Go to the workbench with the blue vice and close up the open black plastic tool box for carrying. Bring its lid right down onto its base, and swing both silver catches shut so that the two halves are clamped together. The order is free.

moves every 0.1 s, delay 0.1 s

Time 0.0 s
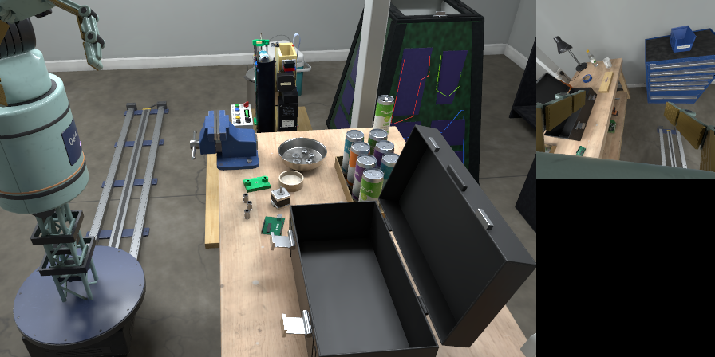C536 R406589439530566431406532490176e330443554

hold
B500505500
B500516500
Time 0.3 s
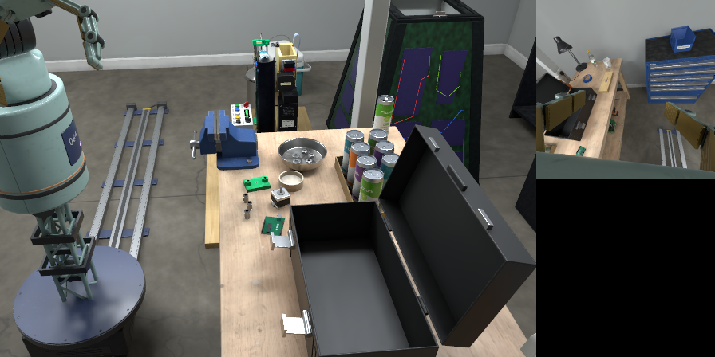C536 R406589439530566431406532490176e330443555

B500531500
B500544500
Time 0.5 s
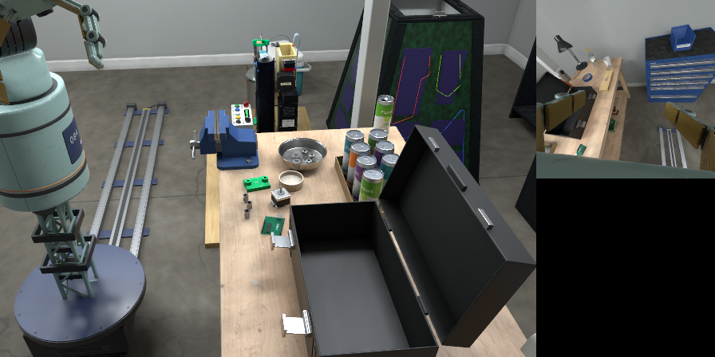C536 R405589445530566431406532490176e330443561

B499550500
B499549500
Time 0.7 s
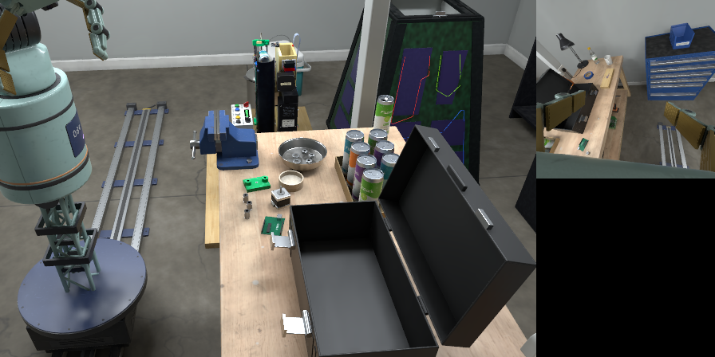C536 R404589456530566431406532490176e329443572

B500541500
B500528500
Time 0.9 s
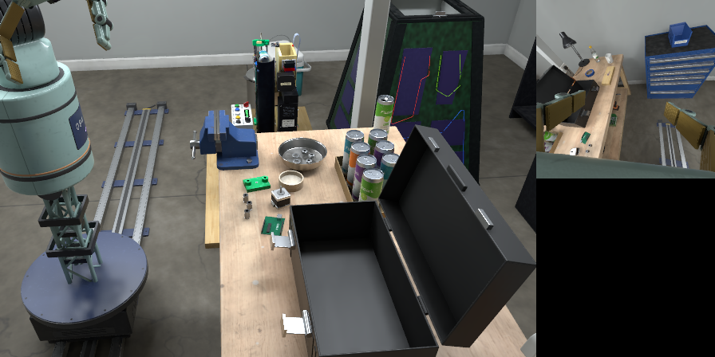C536 R403589466530565431406532489176e328443581

B500512500
hold
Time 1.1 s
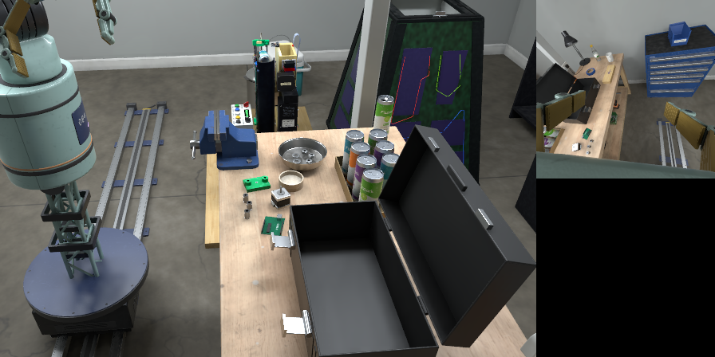C536 R403589470530565430406532490176e328443585

hold
R500500500500500500500 B500501500
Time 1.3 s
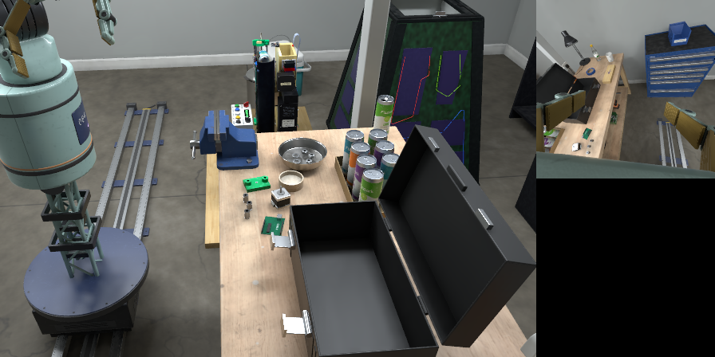C536 R403589468530566431406532490176e328443584

R501499501
R503499499
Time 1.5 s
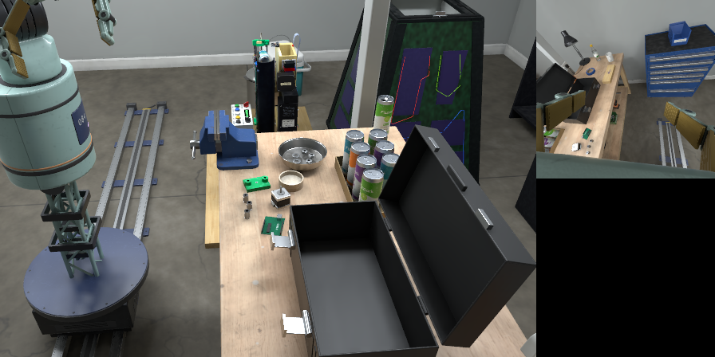C536 R403589469530565431406532489176e328443584

R505500496500499501500
R509501495501498501500
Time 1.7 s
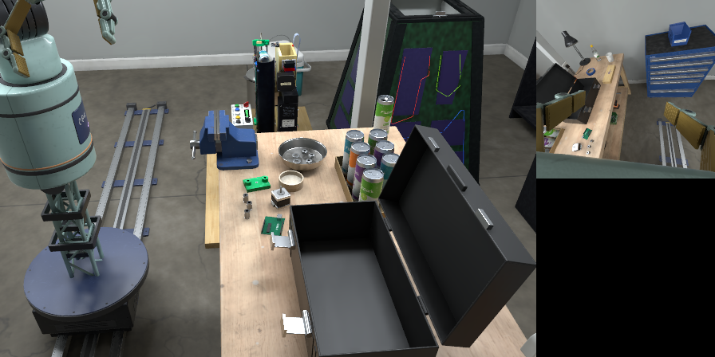C536 R404589468530566431406532489176e329443584

R512500495501498501500
R514499492500497501500
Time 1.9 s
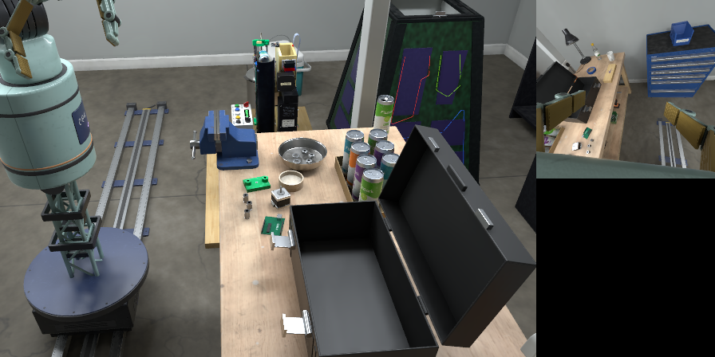C536 R407589467530566432406531488176e330443582

R517499490500496501500
R519499490501496501500
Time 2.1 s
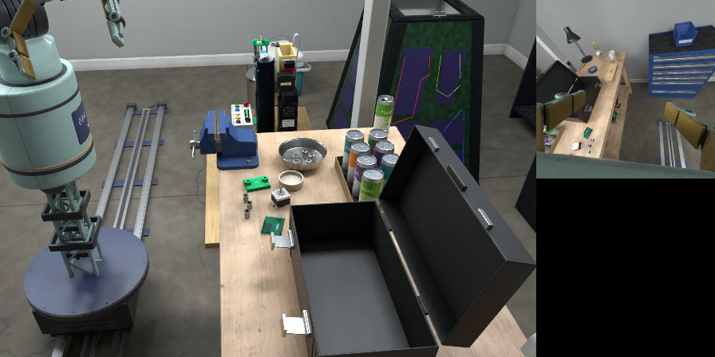C536 R410589465532567433406530485176e332443580

R522498489501496501500
R524498488500495501500
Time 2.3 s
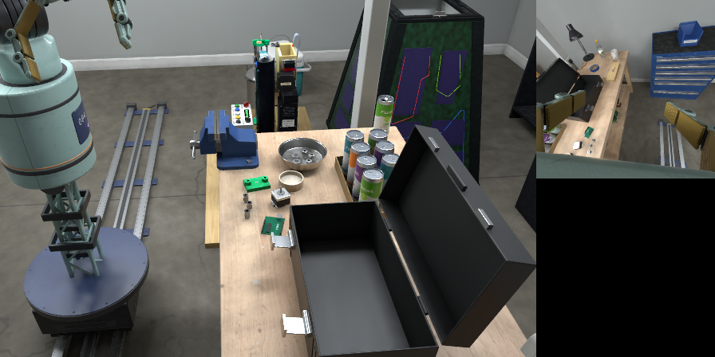C536 R415589463533568434406529483176e335444577

R527499487500494501500
R529499486500494501500
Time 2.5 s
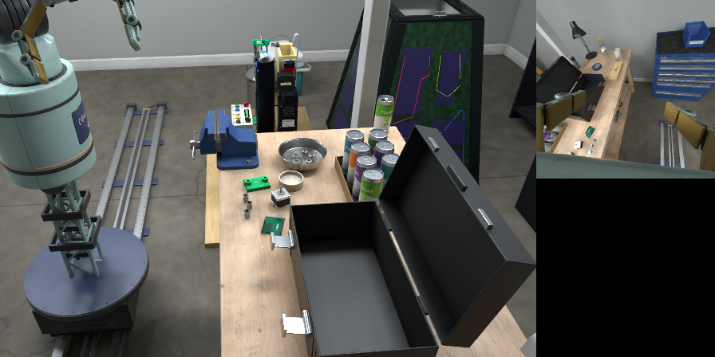C536 R420589460534568436406528479176e338444574

R531499485501493501500
R533498484501493501500
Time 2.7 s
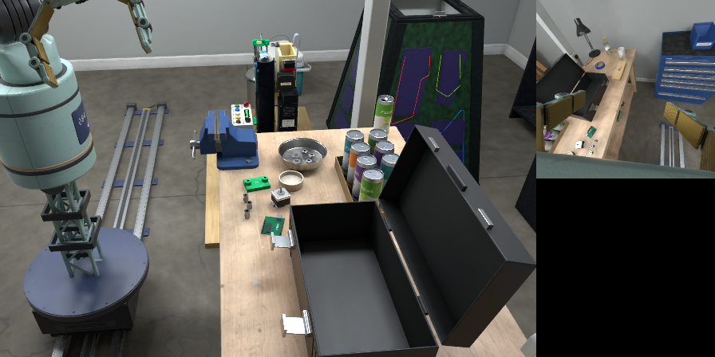C536 R427589456536569438407526475176e341445570

R535498484500492501500
R538498484500492501500
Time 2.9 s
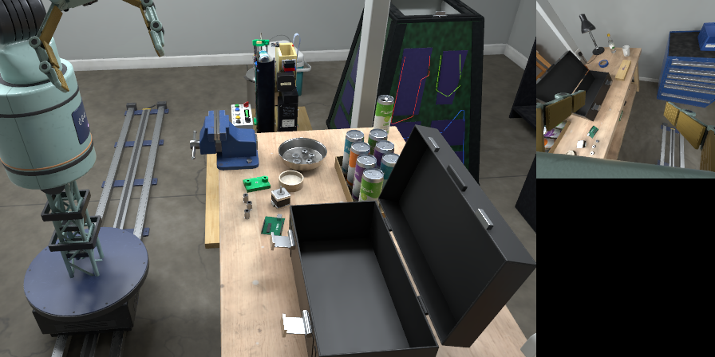C536 R434589453538570440408525470176e345446565

R540498483500491501500
R541497482500491501500
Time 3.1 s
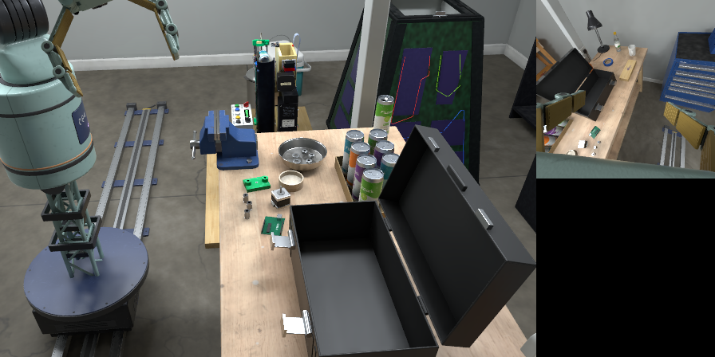C536 R442590449541571443409524465176e350448560

R543497483500490501500
R545496484500490501500
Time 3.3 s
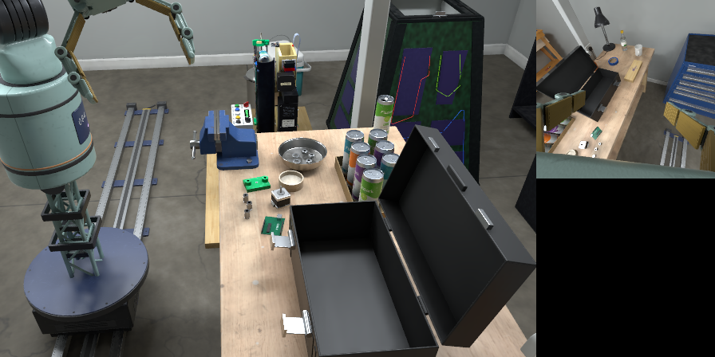C536 R450591445544572446412523459176e355450555

R546496483500490501500
R548495483499490501500
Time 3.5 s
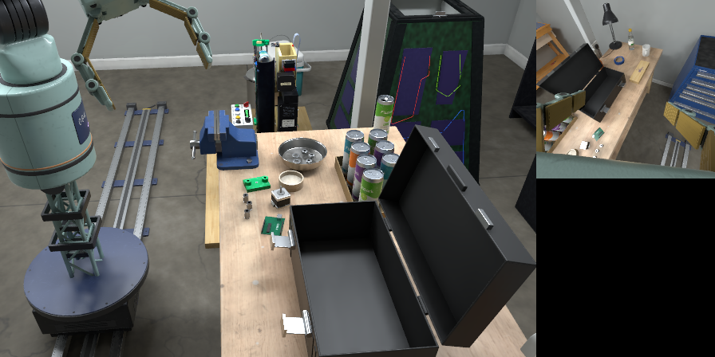C536 R459592441547573450415522452176e360453549

R549495483499489500500
R550495484499489500500
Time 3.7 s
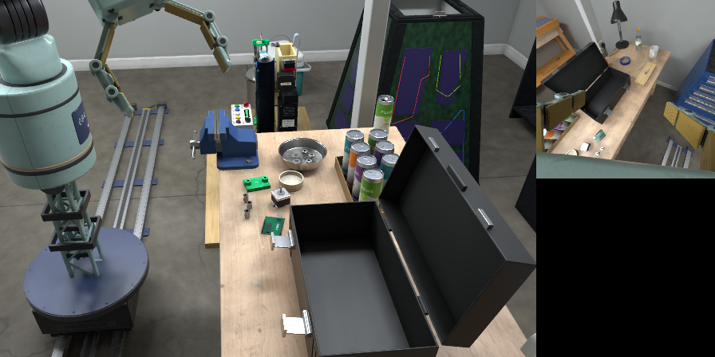C536 R466592438548573452417520448176e363454547

R549496484499488500500
R549498485498488500500
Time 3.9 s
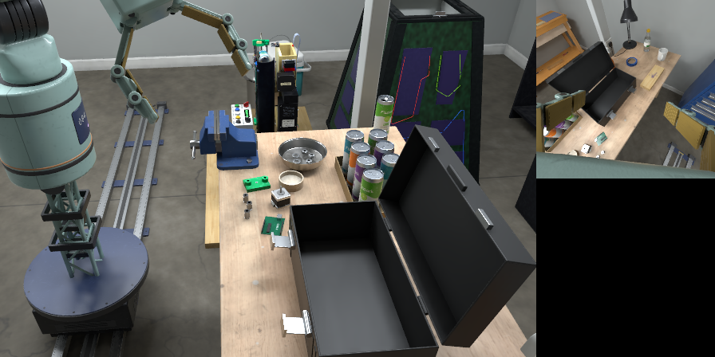C536 R478593433552574458423519439176e370459539

R548499485498488499500
R547501486498488499500
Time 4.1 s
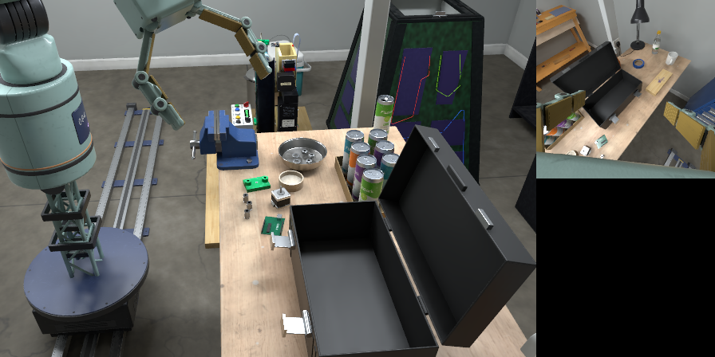C536 R488593430555574461428518433176e376463534

R546502486498487498500
R545503487498487498500
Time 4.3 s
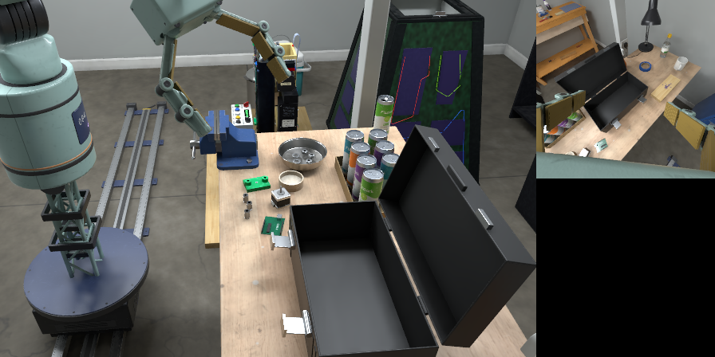C536 R498594427557574466435517426176e381467528

R543503488498488498500
R542504489497488498500
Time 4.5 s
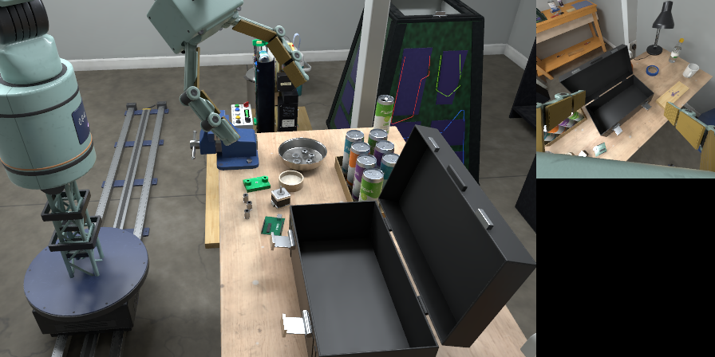C536 R507595424560574471441516421176e386472523

R541505491497488497500
R539506491497488497500
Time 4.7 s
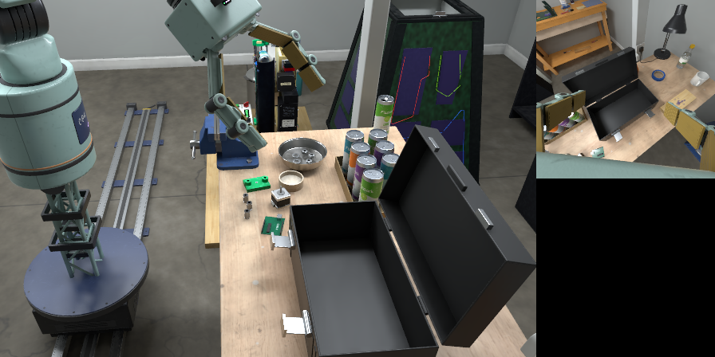C536 R515596422563574475449514415176e391477519

R538506492497488497500
R536506494497488497500
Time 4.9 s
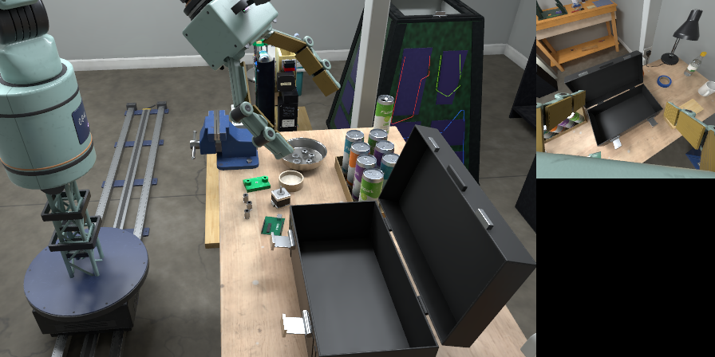C536 R521598421564573478455513412176e393480516

R534507495497489497500
R531506495497489497500
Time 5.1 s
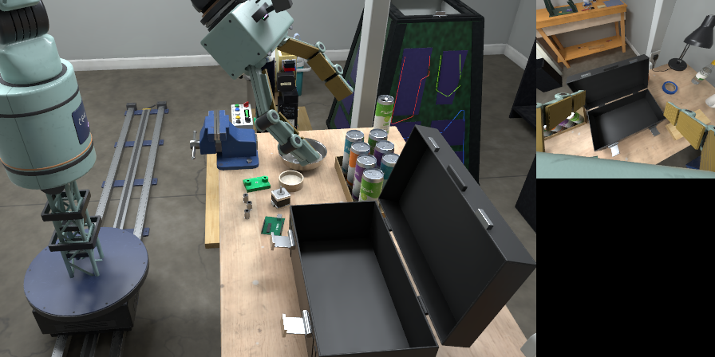C536 R530599419567572483464512407176e400488510

R530507496497489497500
R528508497497490496500
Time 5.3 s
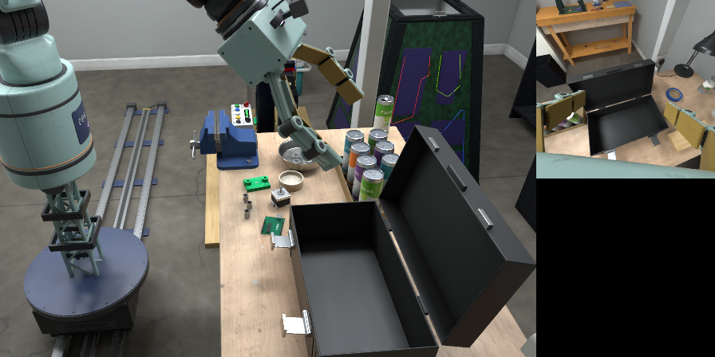C536 R537601418569572488472510404176e404493507

R526507498497490496500
R524507498497491497500
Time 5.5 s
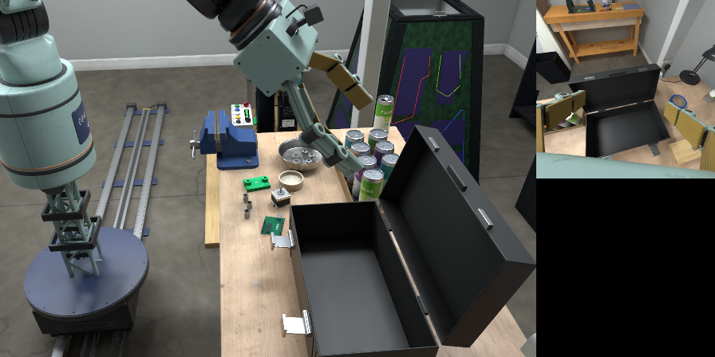C536 R543603418571570491480508402176e407498504

R522507499498491497500
R521507500498492497500
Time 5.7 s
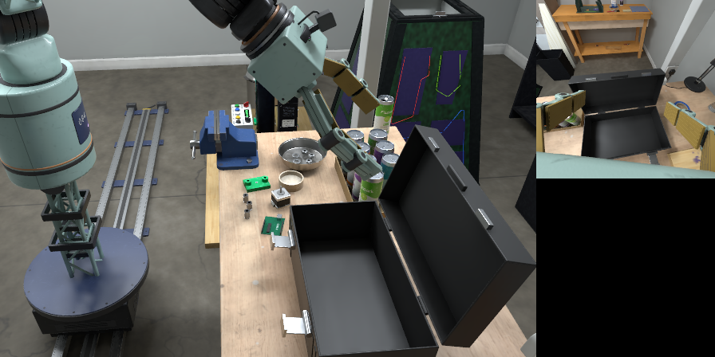C536 R547604418571570495486507401176e410503501

R518506499498493497500
R516506500498493497500
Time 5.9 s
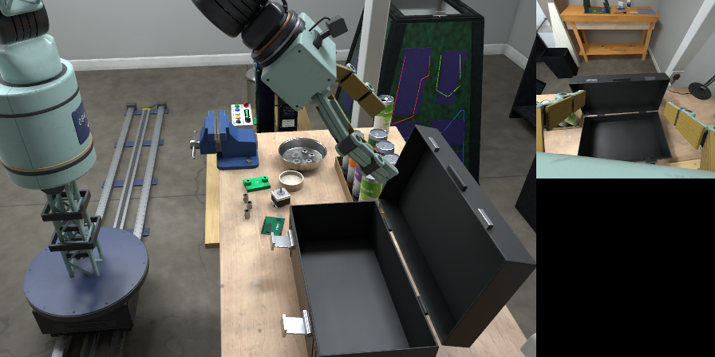C536 R551606417572569498492506400176e413507499

R514506500497493497500
R513506501498494497500
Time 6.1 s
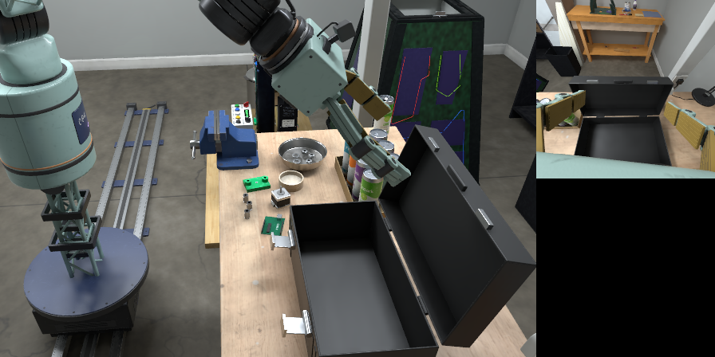C536 R554607417573568501498504400176e415511497

R512504501498495497500
R510504500499496498500
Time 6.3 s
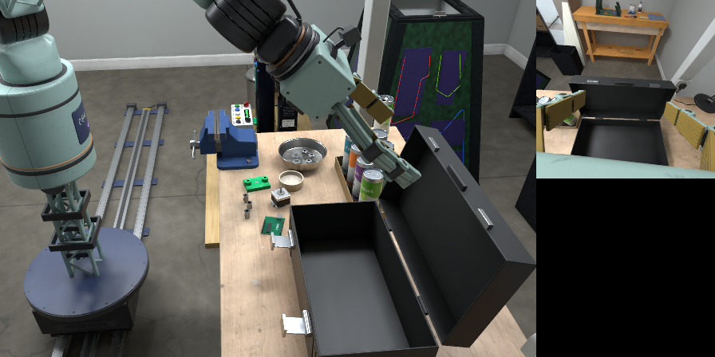C536 R557608418574567503502502400176e416514495

R508504500499496498500
R507503500499497499500
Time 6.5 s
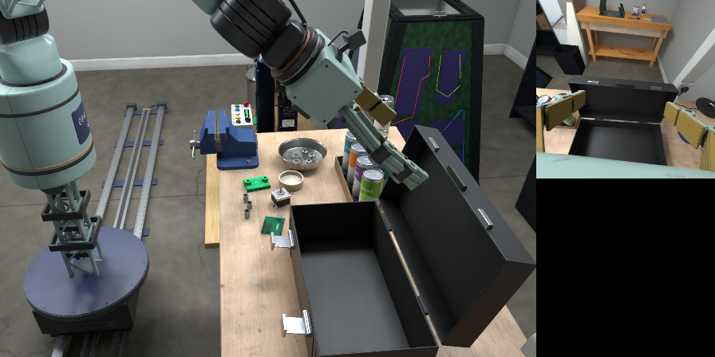C536 R559609418575566505505501400176e417516494

R505502501499497499500
R504502501499498499500
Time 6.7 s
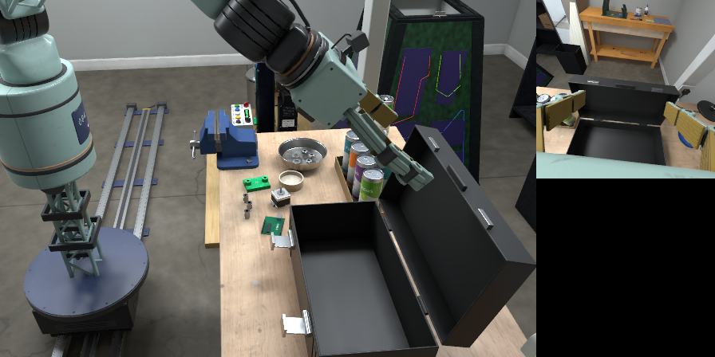C536 R560609418575566506507501400176e418518493

R502502500
R501500500
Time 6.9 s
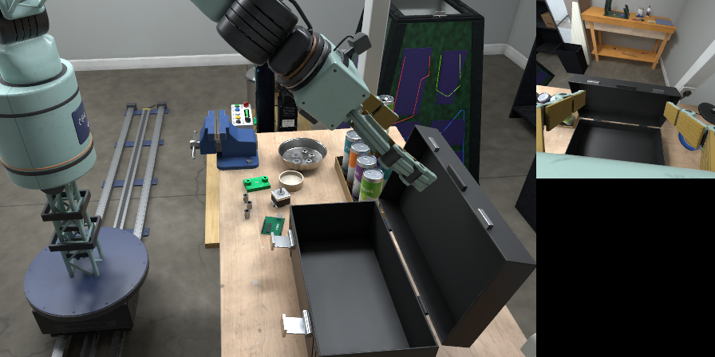C536 R561610418575566506508500400176e418519493

hold
hold
hold
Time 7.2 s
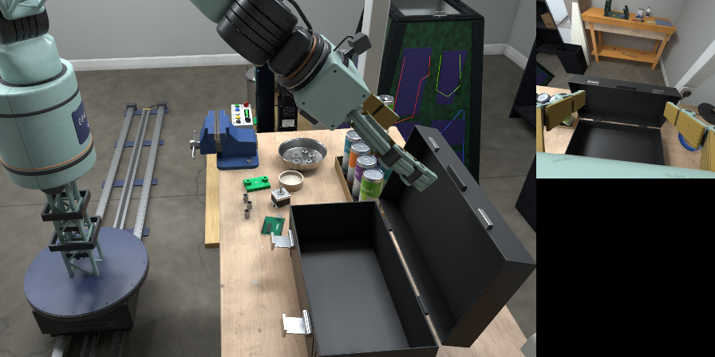C536 R561610418575566506508500400176e418519493

R504500500500500499460
R510501501500499499460
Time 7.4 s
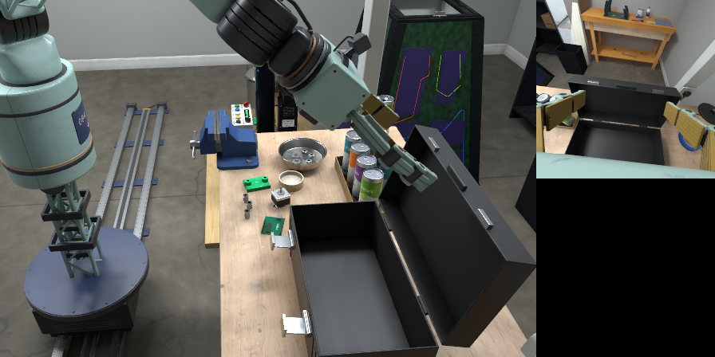C536 R561610418575565506508500400176e419519493

R518505502500499498460
R526507502500500497460
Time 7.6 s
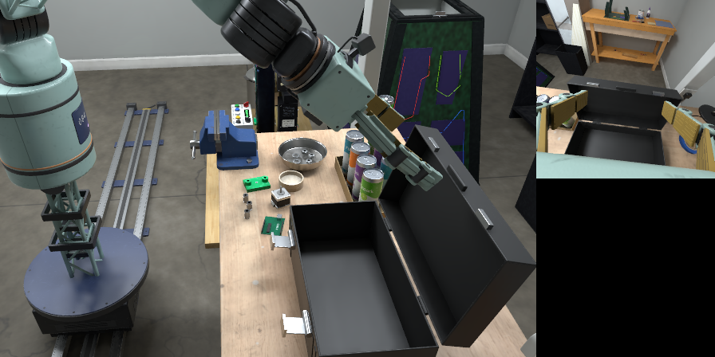C536 R565610418576565507509500400155e421522493

R532512502500501496460
R535515503500501495460
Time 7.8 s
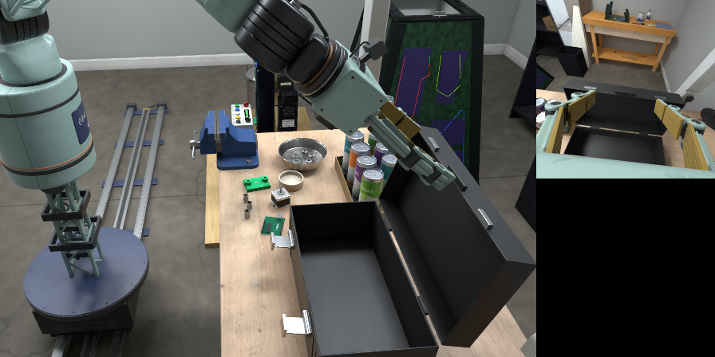C536 R572612419577563507508500400133e425527492

R531518503500500494462
R525518502500500494500
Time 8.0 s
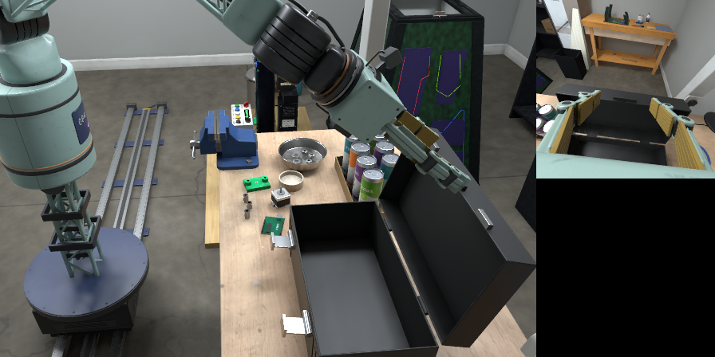C536 R579616419579561507509500400106e429534491

R516514501
R509509501500501497500
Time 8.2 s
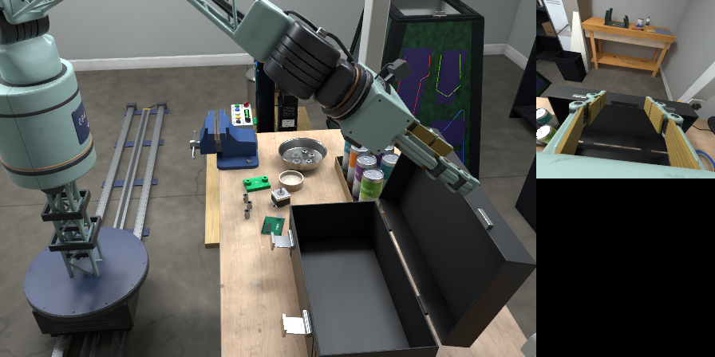C536 R582620419580559507509500400095e431538491

R504503501
R501501500
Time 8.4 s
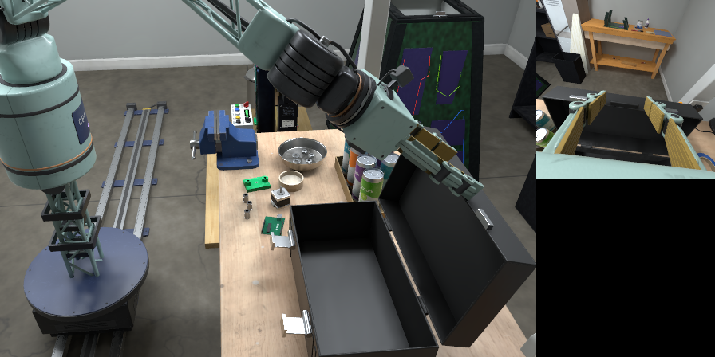C536 R583620420581558507508500400095e431539491

R501501500500500499500
R500500500500500499462
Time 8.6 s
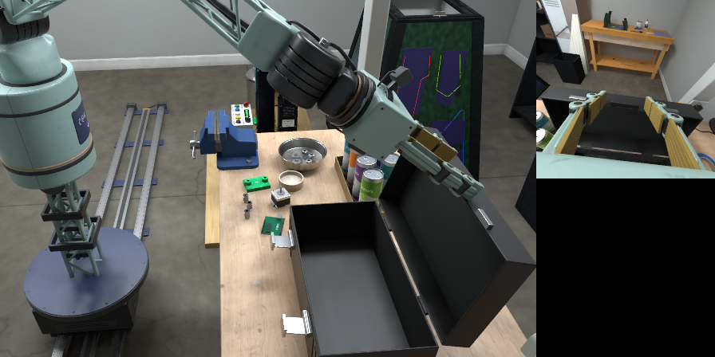C536 R583621420581558507508500400095e431539491

hold
hold
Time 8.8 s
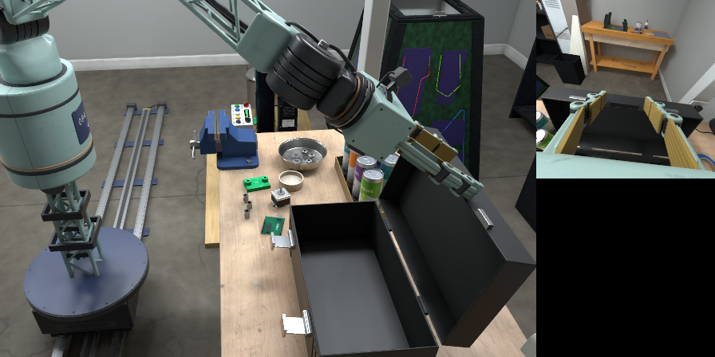C536 R583621420582557507508500400087e431539491

hold
hold
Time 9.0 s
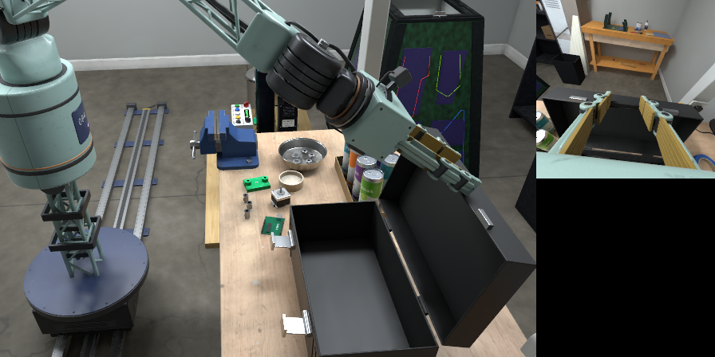C536 R583620420582557507508500400069e431539491

hold
R499501499
R494500499
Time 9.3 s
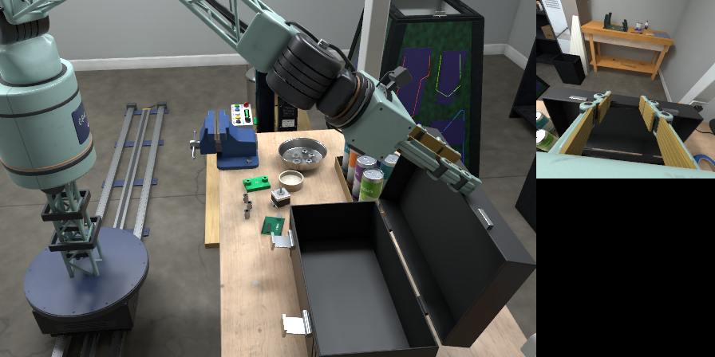C536 R583620420582557507508500400069e431538491

R488498498500500499500
R480497498500500498500
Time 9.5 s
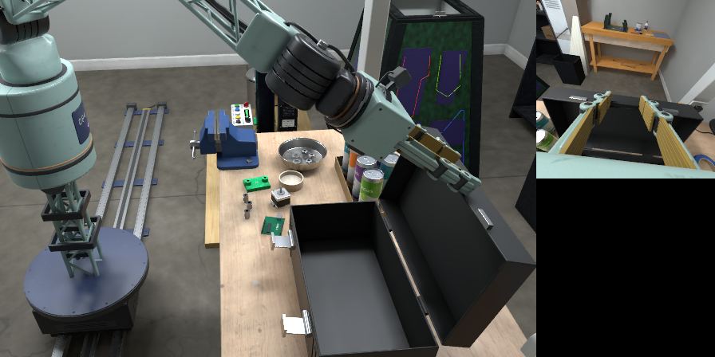C536 R582620420583556507508500400069e429536491

R473496497500500499500
R462497496501500498500
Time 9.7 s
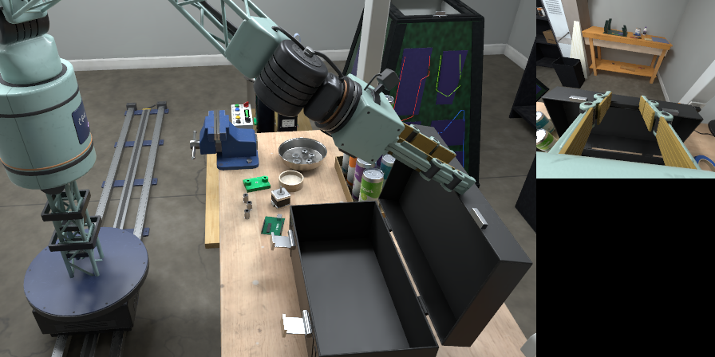C536 R578619419585552507508499400069e426531490

R454499495501500497500
R450503495501499497500
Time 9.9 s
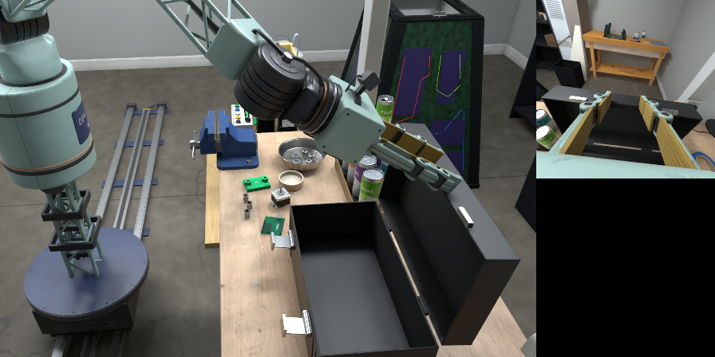C536 R570618419588547506507499400069e420525489

R451507496501499499500
R453512497501498498500
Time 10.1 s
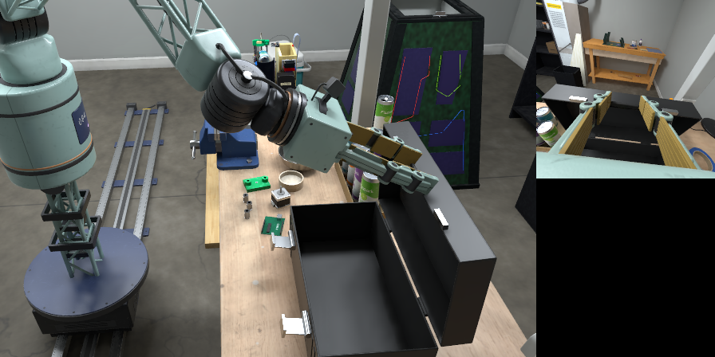C536 R559619417590543506507500400069e414521487

R454517496501498496500
R455522496501498496500
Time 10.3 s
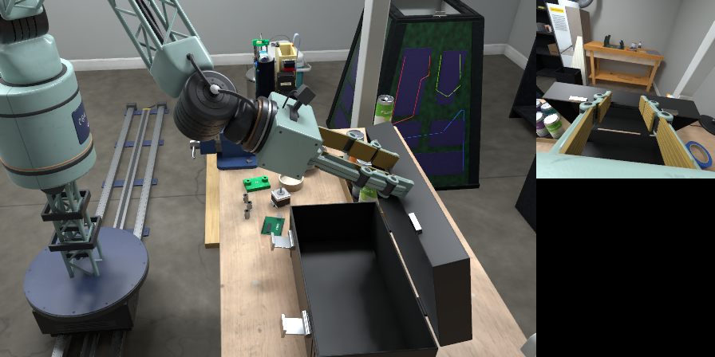C536 R549622417592538506507499400069e409519484

R459525497501498496500
R461529497501498496500
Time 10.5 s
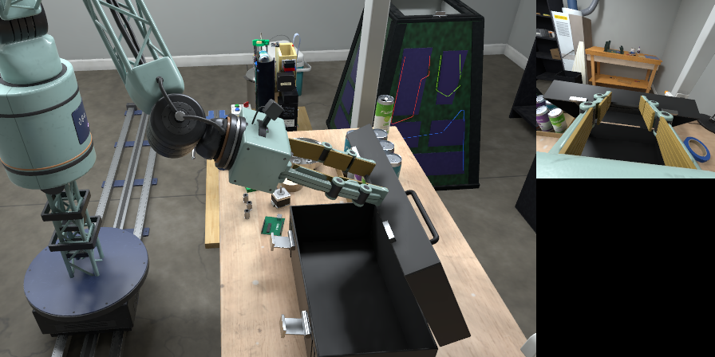C536 R539626416594533506507499400069e405520480

R464532497502498496500
R468536497502499496500
